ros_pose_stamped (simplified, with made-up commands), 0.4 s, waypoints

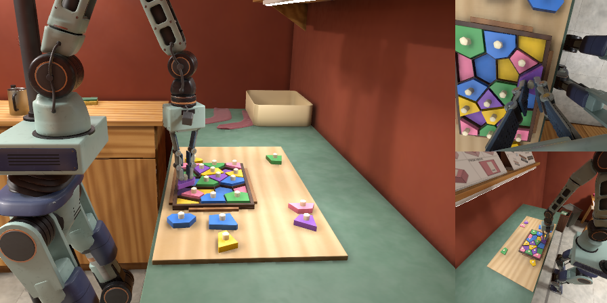R 336 -11 79, 0 0 -100, -91 -41 0, 14. Base. Camera 386 -1007 477, 6 94 -32, 100 -6 2
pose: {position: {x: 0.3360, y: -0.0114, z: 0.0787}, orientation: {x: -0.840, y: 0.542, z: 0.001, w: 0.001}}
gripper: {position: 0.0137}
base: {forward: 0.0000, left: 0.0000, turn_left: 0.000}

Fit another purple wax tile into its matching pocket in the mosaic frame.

pose: {position: {x: 0.3363, y: -0.0106, z: 0.0656}, orientation: {x: -0.841, y: 0.542, z: 0.001, w: 0.001}}
gripper: {position: 0.0089}
